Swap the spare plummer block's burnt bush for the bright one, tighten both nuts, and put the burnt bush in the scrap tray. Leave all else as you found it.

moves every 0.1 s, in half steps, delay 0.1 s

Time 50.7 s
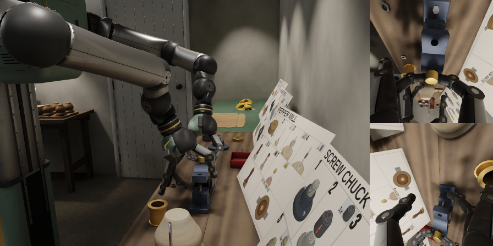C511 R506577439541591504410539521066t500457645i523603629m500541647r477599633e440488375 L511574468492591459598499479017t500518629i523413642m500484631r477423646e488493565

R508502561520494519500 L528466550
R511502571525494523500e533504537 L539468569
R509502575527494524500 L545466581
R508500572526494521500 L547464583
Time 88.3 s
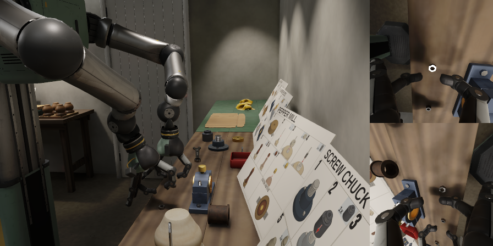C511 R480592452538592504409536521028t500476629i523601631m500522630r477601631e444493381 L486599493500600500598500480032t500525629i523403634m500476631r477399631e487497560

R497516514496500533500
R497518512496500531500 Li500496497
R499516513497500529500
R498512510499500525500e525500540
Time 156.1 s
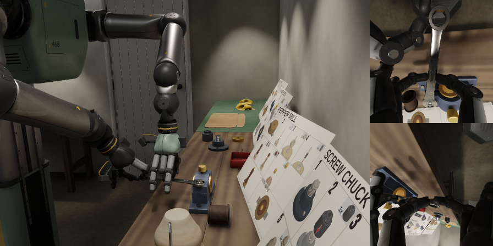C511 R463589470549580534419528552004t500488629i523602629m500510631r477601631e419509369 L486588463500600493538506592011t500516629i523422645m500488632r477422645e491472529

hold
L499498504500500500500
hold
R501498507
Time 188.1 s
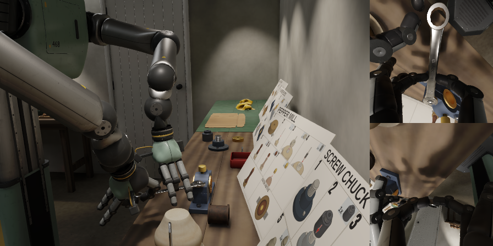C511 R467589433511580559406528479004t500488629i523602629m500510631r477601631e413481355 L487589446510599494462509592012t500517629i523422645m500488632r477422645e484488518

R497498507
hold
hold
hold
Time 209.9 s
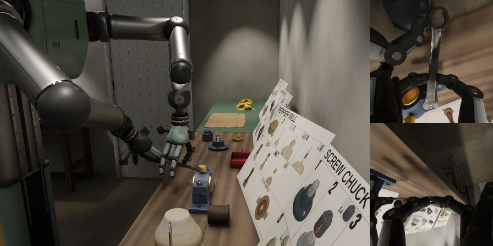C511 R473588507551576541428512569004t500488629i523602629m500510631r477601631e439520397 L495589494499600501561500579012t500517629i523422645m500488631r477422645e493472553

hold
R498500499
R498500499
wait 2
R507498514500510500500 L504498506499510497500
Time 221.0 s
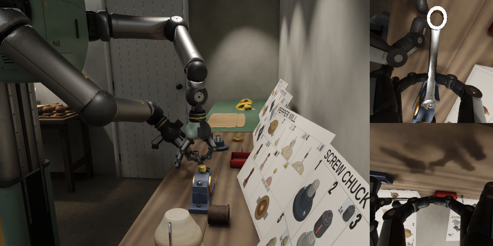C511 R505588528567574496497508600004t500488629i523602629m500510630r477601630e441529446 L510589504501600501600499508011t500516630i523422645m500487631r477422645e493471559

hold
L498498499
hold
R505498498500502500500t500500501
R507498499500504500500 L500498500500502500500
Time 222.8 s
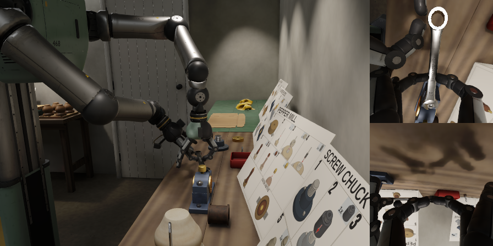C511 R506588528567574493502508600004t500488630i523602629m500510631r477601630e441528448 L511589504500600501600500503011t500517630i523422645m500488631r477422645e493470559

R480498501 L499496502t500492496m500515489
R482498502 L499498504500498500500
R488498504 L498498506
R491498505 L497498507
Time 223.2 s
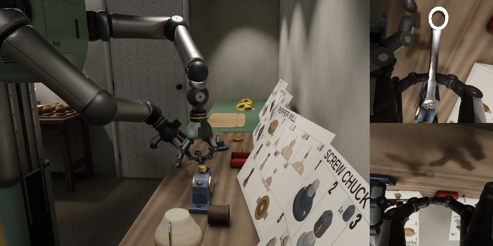C511 R502588529567574493502508600004t500488629i523602629m500510630r477601630e441529447 L511589504500600500600500505011t500517630i523422645m500488631r477422645e493471560

R494498504
hold
L497496503500498500500t500491495m500509496
L496498499m500504501
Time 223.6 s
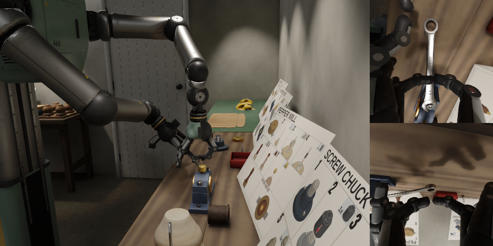C511 R501588530567574493502508600004t500488629i523602629m500510630r477601630e440529448 L511589505500600501600500505000t500513628i523422645m500498624r477422645e493470560

R497498497 Lt500500501i500475484m500495506r500475484
Lt500497501m500498505
Lt500495500
L497498497t500494500
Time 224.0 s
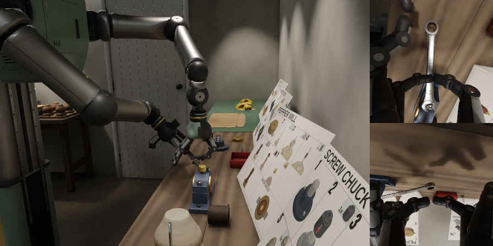C511 R501588530567574493502508600004t500488629i523602629m500510630r477601630e440529448 L511589505500600500600500506000t500512629i523404635m500495629r477405635e493471561

L495498496t500497498i500498498m500503499r500498499
Lt500495496i500503503m500508495r500504503
Lt500493494i500506505m500513492r500506505
Lt500492495i500506505r500506505
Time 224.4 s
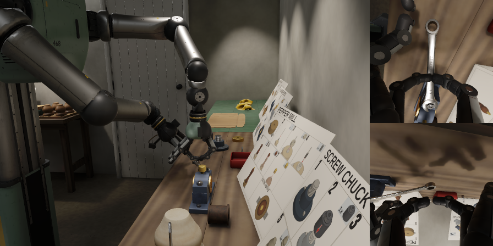C511 R501588530567574493502508600004t500488629i523602629m500510630r477601630e440529448 L511589505500600500600500506000t500509629i523399631m500496630r477400631e493471560

Lt500493495i500506505r500506505
R486496497499496502500 Lt500494496m500509494r500504503
R463494496497488503500 Lt500502499i500499499m500500498r500499499
R441492492496480505500 Lt500511500i500495495m500488500r500493495
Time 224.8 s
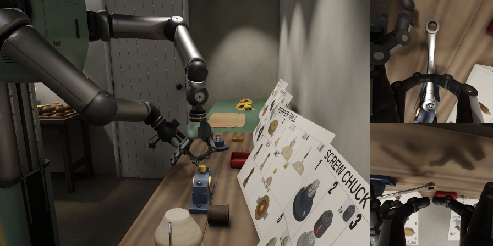C511 R499588530567574494499509600004t500488629i523602629m500510630r477601630e440530445 L511589505500600500600500506000t500508629i523405636m500496630r477406636e493471560

R427492484497472503500 Lt500514500i500496496m500483501r500491493
R423494476497466501500 L497498497498500499500i500495496r500494495
R429496472497464501500 L496498499494500498500
R435498468497464501500 L497500501492498499500t500504501i500495496
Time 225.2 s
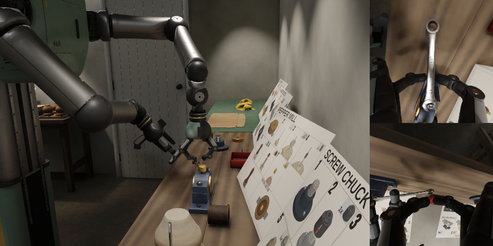C511 R484587526565575507477511597004t500488629i523602629m500510630r477601630e440531431 L510589504501600499600499506023t500521629i523404635m500481630r477398630e493471562

R438498462500464500500 L497500501489498500500t500502500i500496496
R442498456500462500500 L496500499489500500500i500496497
R446500451500464500500 L496500499490498498500
R451500444500464500500 L496502499490498498500
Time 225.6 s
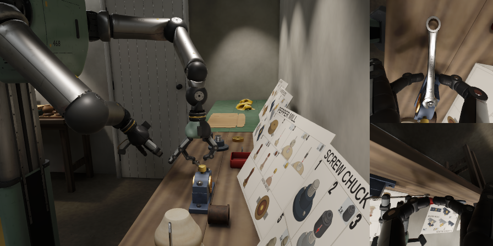C511 R472587519562576522454512588004t500488629i523602629m500510630r477601630e442527418 L510589505501600493600499506027t500523629i523401632m500479630r477398629e492471566

R455498441502462501500e525436420 L496502499487498499500
R461500437502462501500e524428423 L496500500487498499500
R466500435500464500500e513428423 L497500501490498498500
R472500440500468500500e489450425 L496500499490500498500
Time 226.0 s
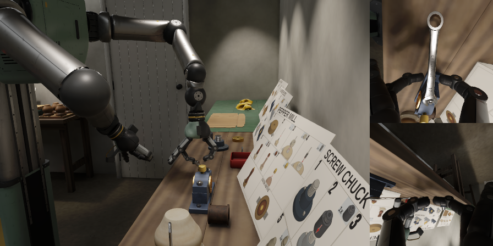C511 R462587507553575538431512572004t500488629i523602629m500510630r477601630e448512402 L510590504502599484600499508027t500523629i523398629m500479630r477398629e490473573

R477500450500474500500e468476429 L496500499490500498500
R484500464500482500500e468490446 L498500499492498499500
hold
L497500501497500501500
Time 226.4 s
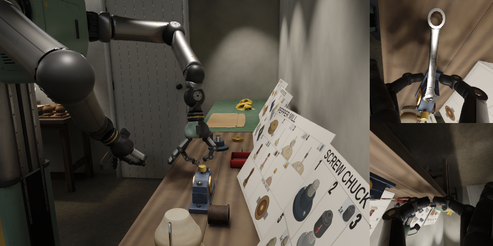C511 R458587496545575548419512557004t500488629i523602629m500510630r477601630e443505388 L510590504503597478600499509027t500523629i523398629m500479630r477398629e489474577

hold
hold
hold
hold
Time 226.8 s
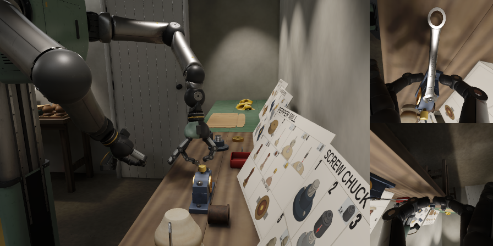C511 R458587496544576548418512556004t500488629i523602629m500510630r477601630e443505387 L510590504503597477600499509027t500523629i523398629m500479630r477398629e489474578

R496498499
hold
L497498501
hold
L497498501
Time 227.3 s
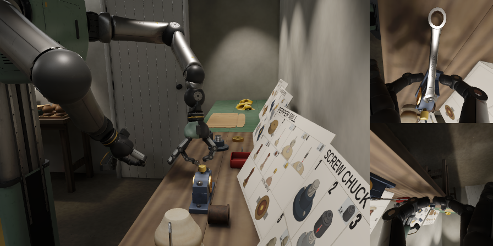C511 R458587496544576548418512556004t500488629i523602629m500510630r477601630e443505387 L510590504503597477600499509027t500523629i523398629m500479630r477398629e489474578

L497498501
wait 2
L498504499
L499512497
L499514497
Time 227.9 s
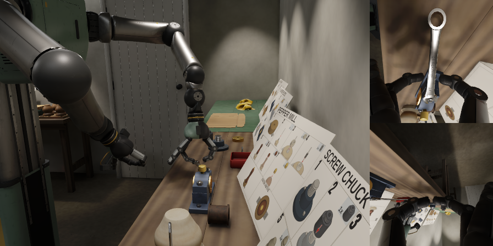C511 R458587496544576548418512556004t500488629i523602629m500510630r477601630e443505387 L510591504503597477600500509027t500523629i523398629m500479630r477398629e489475577

L501512498
L500508500
L498504499
L498502499
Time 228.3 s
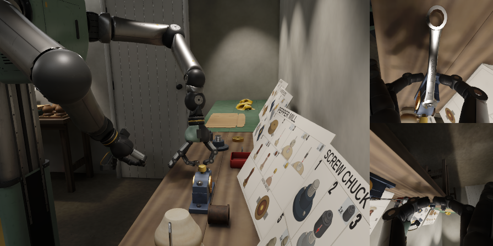C511 R458587496544576548418512556004t500488629i523602629m500510630r477601630e443505387 L510594504503597477600500509027t500523629i523398629m500479630r477398629e489476577

L498502499
hold
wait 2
Lt500496500m500503500
Lt500494500m500505500
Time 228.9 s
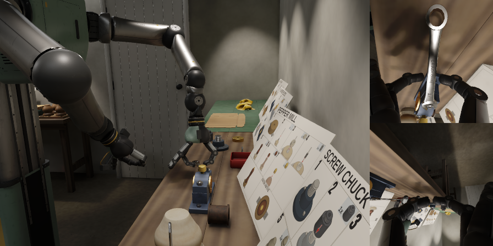C511 R458587496544576548418512556004t500488629i523602629m500510630r477601630e443505387 L510594504503597477600499509027t500523629i523398629m500479630r477398629e489477576

hold
Lm500505500
Lt500497500m500505500
Lm500505500
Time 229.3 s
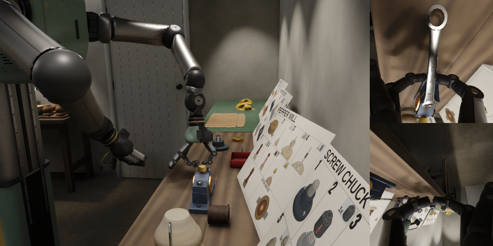C511 R458587496544576548418512556004t500488629i523602629m500510630r477601630e443505387 L510594504503597477600499509015t500518629i523398629m500485631r477398629e489477576

Lt500497500m500505500
Lt500496500m500502500
Lt500496500m500500499
Lt500496500m500500499
Lt500496500
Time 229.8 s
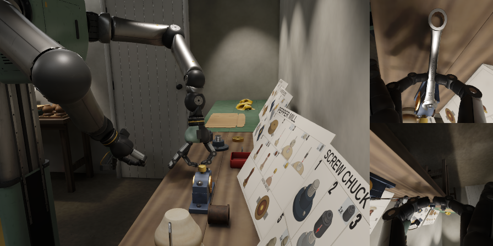C511 R458587496544575548418512556004t500488629i523602629m500510630r477601630e443505387 L510594504503597477600499509011t500514629i523398629m500486631r477398629e489477576

Lt500496500
Lt500496500
Lt500496500
Lt500496500
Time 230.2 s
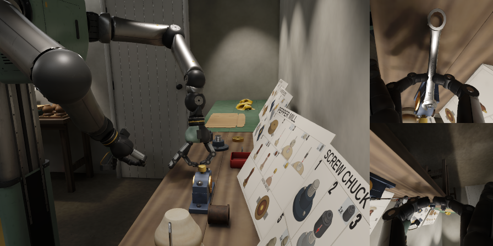C511 R458587496544576548418512556004t500488629i523602629m500510630r477601630e443505387 L511594504503597477600499509006t500510629i523398629m500487631r477398629e489477576

hold
Lt500501499m500503499
Lt500498498i500504503m500508497r500504503
Lt500496496i500506505m500511494r500506505
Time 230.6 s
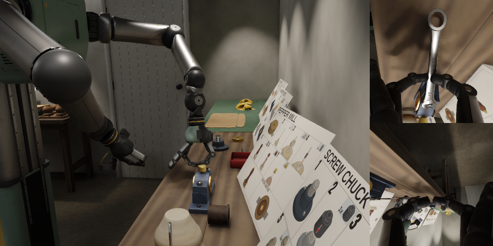C511 R458587496544576548418512556004t500488629i523602629m500510630r477601630e443505387 L510594504503597477600499509000t500508628i523399630m500490630r477399630e489477576

Lt500494496i500506505m500510494r500506505
Lt500494497i500506505m500508496r500506505
Lt500496498i500504503m500506497r500504503
L497496501t500504501i500499499m500499500r500499499
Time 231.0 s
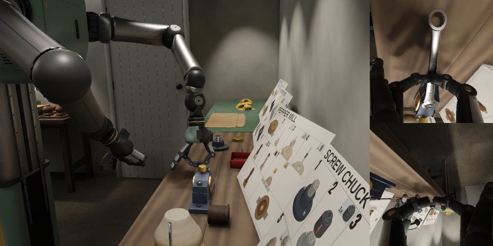C511 R458587496544576548418512556004t500488629i523602629m500510630r477601630e443505387 L510594504503597477600499509000t500506627i523405636m500493628r477406636e489477576

L497494501497500501500t500513502i500494495m500490502r500494495
L498496499494502504500t500515503i500492493m500486502r500492493
L498498499493504506500t500514503m500488502
L499498502493504508500t500509501
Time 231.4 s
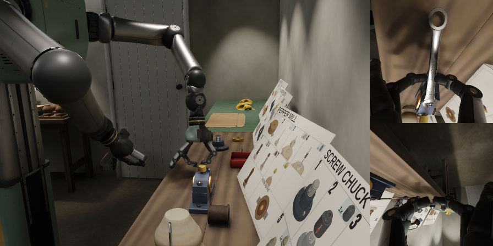C511 R458587496544575548418512556004t500488629i523602629m500510630r477601630e443505387 L510594504500597474600502508016t500517629i523400631m500483630r477400631e488477578

L500500500493502508500
L499506497
L497508497
L495506496
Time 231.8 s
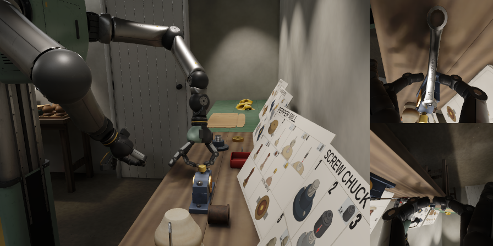C511 R458587496544576548418512556004t500488629i523602629m500510630r477601630e443505387 L511595504496595470600506507027t500523629i523398629m500479630r477398629e488478579

L496506499
L496504499
hold
hold
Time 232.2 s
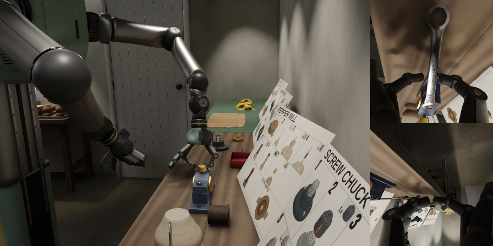C511 R458587496544576548418512556004t500488629i523602629m500510630r477601630e443505387 L510596503496595471600506507027t500524629i523398629m500479630r477398629e488479578

L498500499t500497499m500501500
Lt500494499m500505500
hold
L498498499t500496500m500505500
Lt500497500m500505500
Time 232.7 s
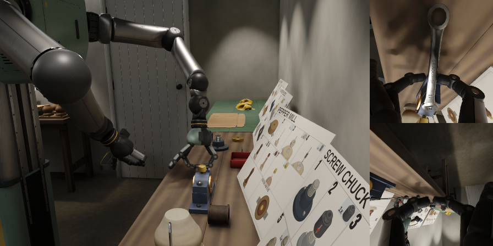C511 R458587496544576548418512556004t500488629i523602629m500510630r477601630e443505387 L510596503496595471600506507019t500519629i523398629m500483630r477398629e488479578

Lt500502500m500505500
Lt500503500m500505500
Lt500499499i500500501m500502498
Lt500495498i500502502m500506496r500502502
Lt500492496i500506505m500510493r500504504
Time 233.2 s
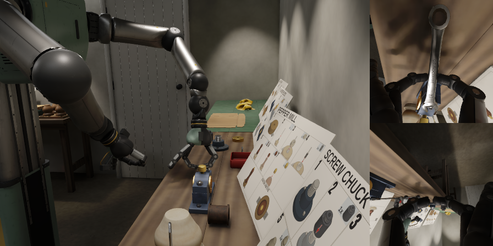C511 R458587496544575548418512556004t500488629i523602629m500510630r477601630e443505387 L510596503496595471600506507015t500520629i523397629m500487631r477398629e488479578

Li500506505r500506505
Lt500494498i500506505m500509496r500506505
Li500506505r500506505
L497496501503500499500i500507505r500507505
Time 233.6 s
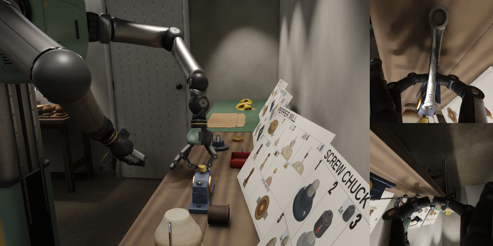C511 R458587496544576548418512556004t500488629i523602629m500510630r477601630e443505387 L510596503496595470600506507012t500517628i523403634m500488629r477403634e488479578

L497492503507500499500i500507504m500511495r500507504
L498488506511500500500t500494497i500507504m500511494r500507504
L496486509513500501500i500507504r500507504e508482480
L496484511513500501500i500507504m500511493r500507504e509480478
